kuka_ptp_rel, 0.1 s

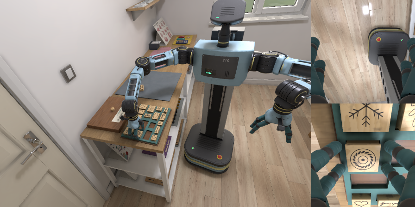R joints 92 50 -109 70 -83 75 12, 557 -358 33, 0 0 -100, -99 -13 0, 55, tips 19 -35 131, 19 35 131, -19 35 131, -19 -35 131. L joints 99 68 -87 113 97 -99 135, 431 286 181, 0 0 -100, 0 -100 0, 112, tips 19 66 131, 19 -66 131, -19 -66 131, -19 66 131. Torso joints 664. Base. Camera 1023 110 777, -65 -42 -64, -45 88 -12

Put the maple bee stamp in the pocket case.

R: PTP_REL {A1 0.18, A2 0.09, A3 0.04, A4 0.14, A5 0.00, A6 0.19, A7 0.04}
R: GRIP(56.3)
